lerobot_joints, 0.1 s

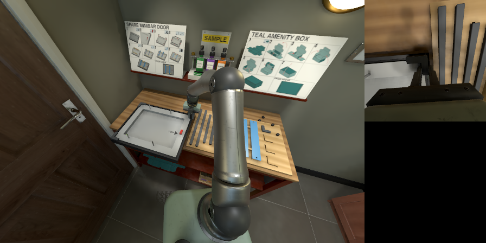R joints 2 43 10 91 -9 47 -147, 609 43 52, 0 0 -100, -37 -93 0, 16. Torso joints 469. Base. Camera 10 145 698, 65 -4 -75, -6 -100 0
{"j1.pos": 2.3, "j2.pos": 42.5, "j3.pos": 9.6, "j4.pos": 91.4, "j5.pos": -9.1, "j6.pos": 46.7, "j7.pos": -147.2, "grip.pos": 15, "t1.pos": 469.2, "forward.pos": 0.0, "left.pos": 0.0, "turn_left.pos": 0.0}

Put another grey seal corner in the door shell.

{"j1.pos": 2.3, "j2.pos": 42.6, "j3.pos": 9.6, "j4.pos": 91.4, "j5.pos": -9.1, "j6.pos": 46.6, "j7.pos": -147.2, "grip.pos": 28, "t1.pos": 469.2, "forward.pos": 0.1, "left.pos": 0.0, "turn_left.pos": 0.0}
